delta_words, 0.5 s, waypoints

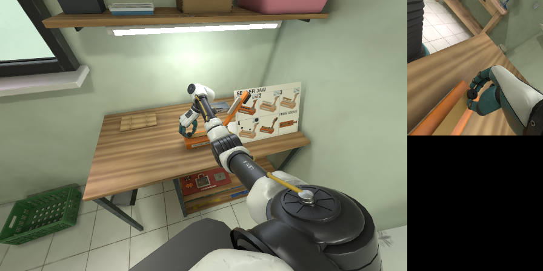R -67 564 539, 0 100 0, -85 0 -52, 25, tips 15 24 124, 24 65 125, 6 64 125, -10 40 66, -21 39 60. Base. Head -34 45. Camera 1449, 1 73 68, 100 -2 0

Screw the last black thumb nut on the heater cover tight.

R right 0 cw 55 close 20t502518496i499494499m500492497r500500497l500500497 B500500500 E501500
